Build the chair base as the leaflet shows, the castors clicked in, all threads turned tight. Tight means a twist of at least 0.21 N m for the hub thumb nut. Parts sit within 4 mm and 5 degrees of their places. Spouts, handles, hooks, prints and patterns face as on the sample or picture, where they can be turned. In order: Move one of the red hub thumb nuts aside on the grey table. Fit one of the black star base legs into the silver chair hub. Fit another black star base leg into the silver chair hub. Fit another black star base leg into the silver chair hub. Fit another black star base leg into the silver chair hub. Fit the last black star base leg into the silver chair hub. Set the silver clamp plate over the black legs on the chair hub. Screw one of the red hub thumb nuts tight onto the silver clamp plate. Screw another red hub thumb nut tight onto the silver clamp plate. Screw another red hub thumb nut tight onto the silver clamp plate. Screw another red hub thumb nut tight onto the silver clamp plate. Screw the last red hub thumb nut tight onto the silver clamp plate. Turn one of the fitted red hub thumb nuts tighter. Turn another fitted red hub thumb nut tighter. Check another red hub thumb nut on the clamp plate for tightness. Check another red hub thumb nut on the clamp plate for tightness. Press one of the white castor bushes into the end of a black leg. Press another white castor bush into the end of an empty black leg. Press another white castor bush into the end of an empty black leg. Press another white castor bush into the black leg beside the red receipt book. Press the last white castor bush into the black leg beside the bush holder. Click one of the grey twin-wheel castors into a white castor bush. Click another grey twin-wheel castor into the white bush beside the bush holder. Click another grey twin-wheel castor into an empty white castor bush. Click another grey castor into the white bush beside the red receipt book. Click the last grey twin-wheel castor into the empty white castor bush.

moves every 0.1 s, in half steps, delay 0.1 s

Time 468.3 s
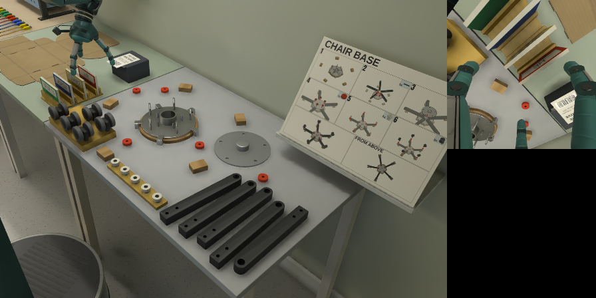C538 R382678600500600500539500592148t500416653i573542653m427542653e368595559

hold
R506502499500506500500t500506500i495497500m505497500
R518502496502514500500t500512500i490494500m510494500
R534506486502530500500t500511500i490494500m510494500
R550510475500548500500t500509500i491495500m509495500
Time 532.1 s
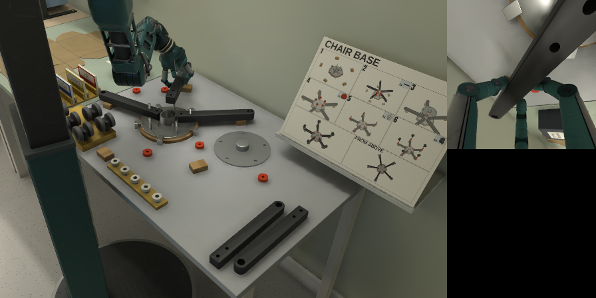C538 R463690595505594533401499515039t500467652i521512651m478513651e441638512

R502520498i499491498m502490498
R500520498i499491498m502490498
R500518498i499491498m502490498
R500516500i499491498m502490498
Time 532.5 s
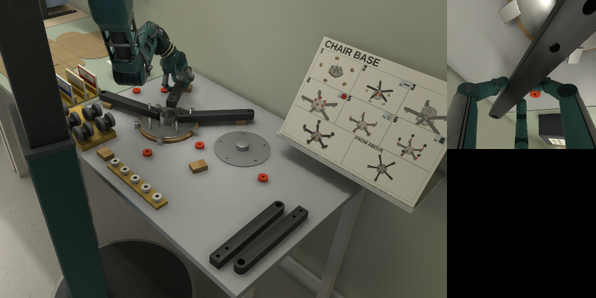C538 R464695594504595532401499515039t500467652i521512651m478513651e441638513

R500512500i499491498m502490497
Ri499491498m502490497
Ri499491498m502490497
Ri499491498m502490497
Ri499491498m502490497
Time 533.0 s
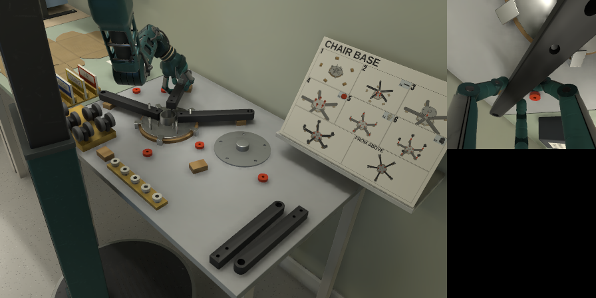C538 R464697594504595532401499515038t500467652i521512650m478513651e441638513

Ri499491498m502490497
R498496500i499491499m502490498
Ri499491499m502490498
R498500500i499491499m502490498
Ri498491498m502490498
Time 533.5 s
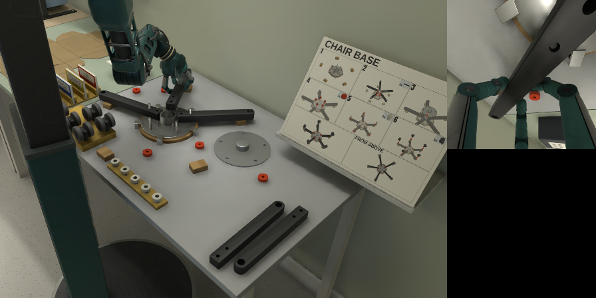C538 R463697595504595532401499515039t500467652i521512651m478513651e441638513

Ri499491498m502490498
Ri499491498m502490498
Ri499491498m502490498
Ri499491498m502490498
R502502500i499491498m502491498
R502510500i499491498m502491498
R500516498i499491498m502490498
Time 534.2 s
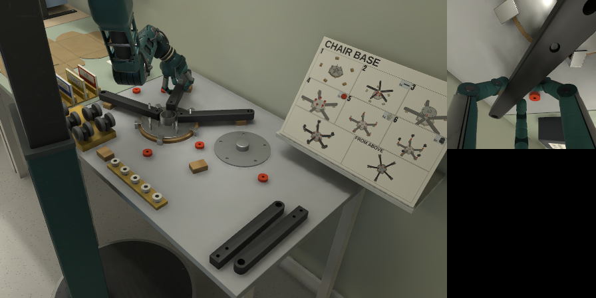C538 R463698595504595532401499515039t500467652i521512651m478513651e441638513

R500520498i499491498m502490498
R500520498i499491498m502491498
R502516500i499491498m502491498
R500508500i499491498m502490498
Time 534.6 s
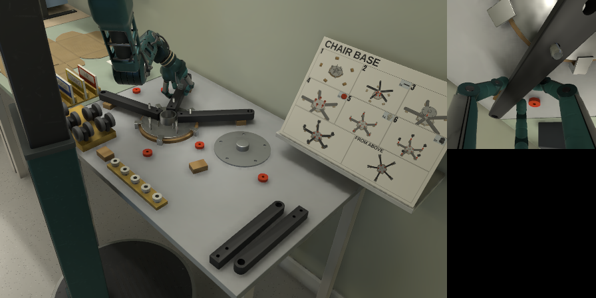C538 R463702594504595532401499515039t500467652i521512651m478513651e441637513

R500502500i499491498m502490498
Ri499491498m502491498
Ri499491498m502491498
Ri499491498m502491498
R500500500500500502500t500508498i499496499m501496499
Rt500500501i500500501m501500500
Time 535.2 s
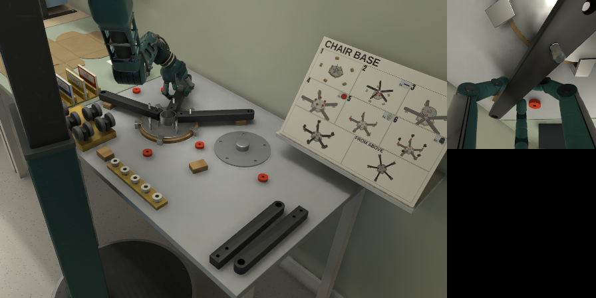C538 R463703595504595532401499515038t500467652i521512651m478513651e441637514

Rt500499500i501501500m499501500
Rt500499499i502501500m498501500
Rt500499499i502501500m498501500
Rt500498500i503502500m497502500
Rt500496500i508505501m493504501
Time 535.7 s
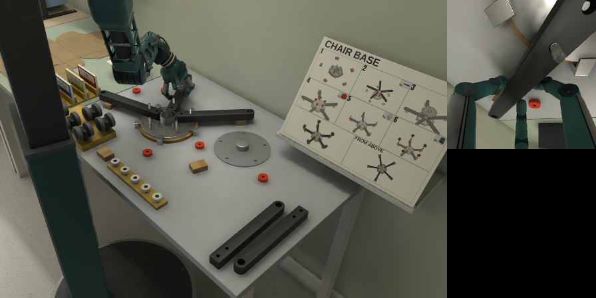C538 R463703595504595532401499515044t500464652i523513651m476514651e442637513

Rt500497500m493504501
Rt500499500
Rt500502500
Ri502501500
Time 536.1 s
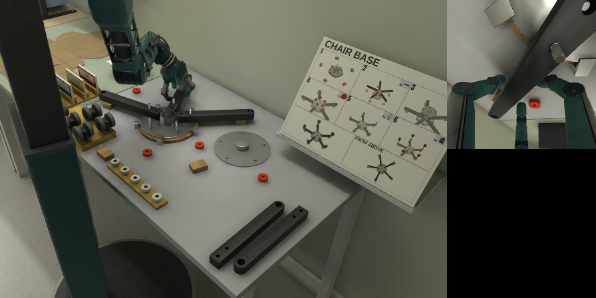C538 R463703595504595532401499515056t500462653i531518652m469518652e442637513

hold
R500490500
R500472500m499501501
R503448493
R506426482498502500500
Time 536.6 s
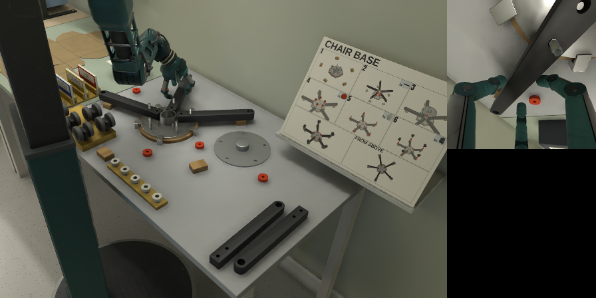C538 R463699595504595532401499515057t500463653i532518652m468518652e442638513

R517432455496506501500
R530462424496510501500
R541488401494512499500
R543498392494514499500
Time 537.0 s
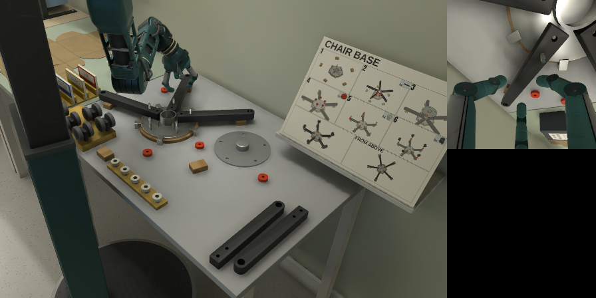C538 R468688583505595530402499520058t500463653i532519652m468519653e442640506

R542500394494518501500
R542502394494520501500
R542502394492522502500
R542500396492524502500
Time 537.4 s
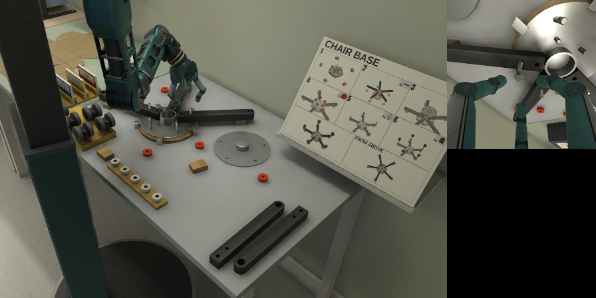C538 R477688560508596525406499533058t500463653i532519652m468519653e442644489

R542500396492528502500
R542500394494530501500
R542500394494534501500
R542500396495536503500
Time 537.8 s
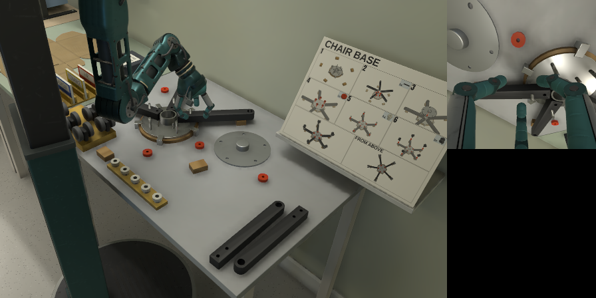C538 R486688537510598519414499552058t500463653i532519652m468519653e439644477

R541502399495538503500
R538502403493538504500
R539500407493540504500
R537500410495540503500
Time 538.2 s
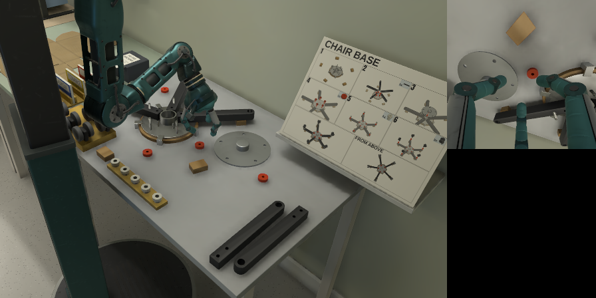C538 R495688515511599513432498573058t500463653i532519652m468519653e434643472

R537500410495540503500
R538500412495540503500
R539500409497540503500
R541500407497540503500
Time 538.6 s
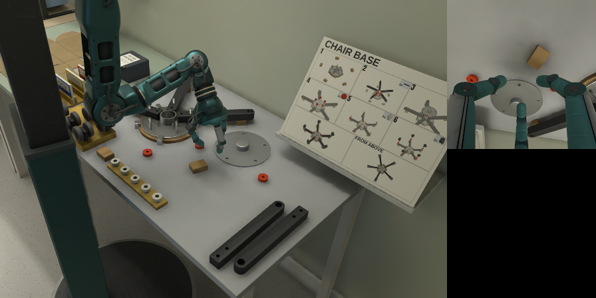C538 R502688496511599507456498590058t500463653i532519652m468519653e432644475

R542500404495540505500
R543500400495538505500
R544500396497536505500
R546500393497534505500
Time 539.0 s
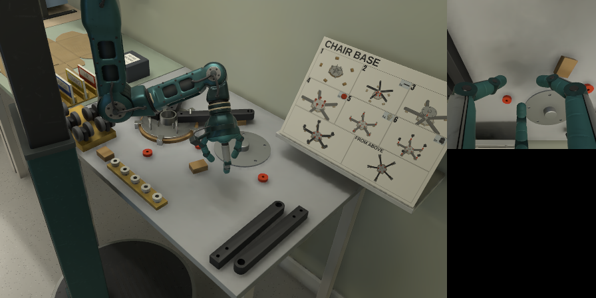C538 R510688475509600503484499599058t500463653i532519652m468519653e438644480

R548500393497532505500
R548498395497528507500
R546498395497526507500
R546498393497522505500
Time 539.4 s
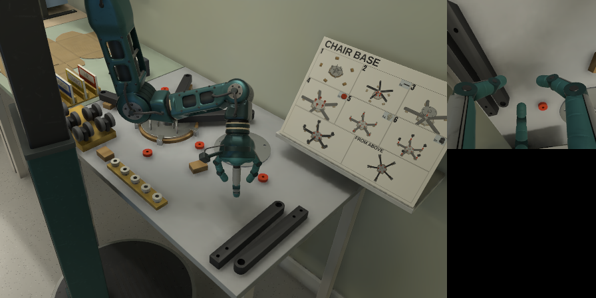C538 R520688452504600501506499600058t500463653i532519652m468519653e452643479

R545508398499518504500
R539524409499516504500
R528536434499512504500
R515542468
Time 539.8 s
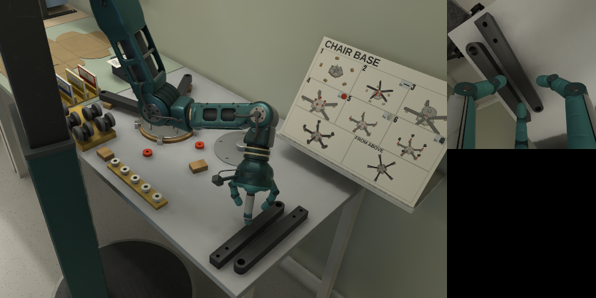C538 R528691432500600501520499598058t500463653i532519652m468519653e468639471

R506534492
hold
R500502502
hold
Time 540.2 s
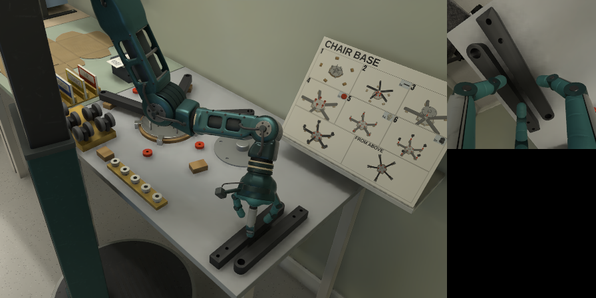C538 R529697429500600500521500598058t500463653i532519652m468519653e471638469

hold
R500510502
R498522502
R498538502
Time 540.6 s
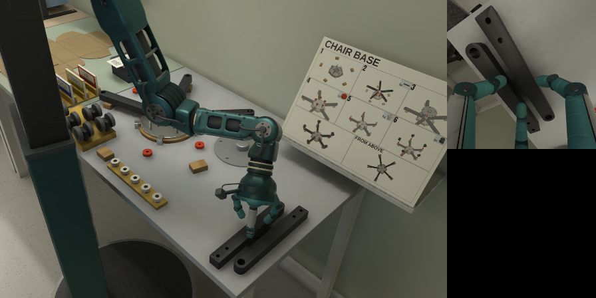C538 R529698429500600500521500598058t500463653i532519652m468519653e471638469

R500548502
R500544502
R500530500
R500514500
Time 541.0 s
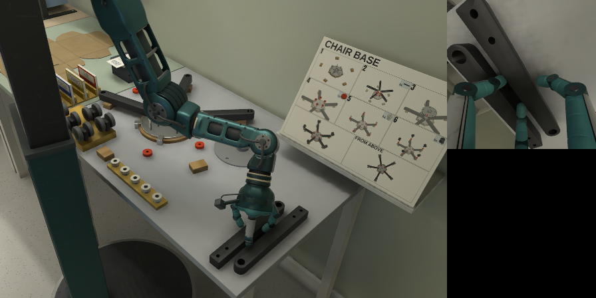C538 R529707430500600500521500598058t500463653i532519652m468519653e472637469

hold
R500500500
hold
Rt500503500i498499500m503498500
Rt500509500i493496500m508495500
Rt500512500i490494500m511494500
